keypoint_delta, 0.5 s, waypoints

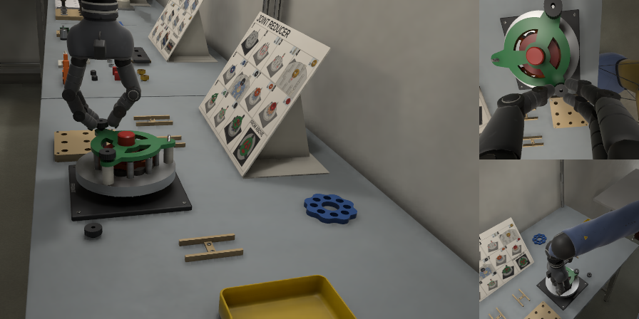R -226 330 884, 0 100 0, -99 0 -16, 16, tips 0 -19 177, 15 19 178, -15 19 178. Base. Camera 450, 3 41 91, 100 -8 0

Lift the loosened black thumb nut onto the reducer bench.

R498499502473499514525499488t500510497i500495498m500493498
